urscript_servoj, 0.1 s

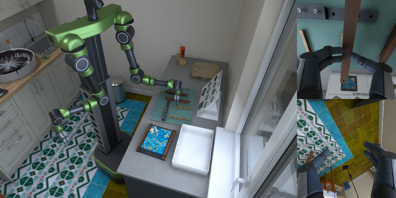R joints 100 -20 125 -20 -95 -100, 44 -495 196, 32 -13 -94, 95 0 32, 84, tips 0 -51 146, 12 50 147, -12 50 147. L joints 24 4 84 -40 -86 -92, 427 455 97, 0 0 -100, -34 94 0, 14, tips 0 15 129, 12 -16 130, -12 -16 130. Torso joints 799. Base. Camera 1147 -840 1443, -47 57 -67, 79 61 -3
servoj([1.7381, -0.3449, 2.1811, -0.3520, -1.6589, -1.7410]) # right
rq_move(85) # right
set_thumb([0.000, -0.051, 0.146]) # right
set_index([0.012, 0.050, 0.147]) # right
set_middle([-0.012, 0.050, 0.147]) # right
servoj([0.4243, 0.0761, 1.4586, -0.7020, -1.4962, -1.6035]) # left
rq_move(227) # left
set_thumb([0.000, 0.015, 0.129]) # left
set_index([0.012, -0.016, 0.130]) # left
set_middle([-0.012, -0.016, 0.130]) # left
set_torso([0.799])
set_base([0.000, 0.000, 0.0000])

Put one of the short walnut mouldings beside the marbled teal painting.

servoj([1.7389, -0.3445, 2.1805, -0.3510, -1.6590, -1.7418]) # right
set_index([0.012, 0.051, 0.147]) # right
servoj([0.2465, 0.0340, 1.5157, -0.6969, -1.6111, -1.4955]) # left
rq_move(255) # left
set_thumb([0.000, 0.010, 0.126]) # left
set_index([0.012, -0.011, 0.128]) # left
set_middle([-0.012, -0.011, 0.128]) # left
set_base([0.000, 0.000, 0.0002])
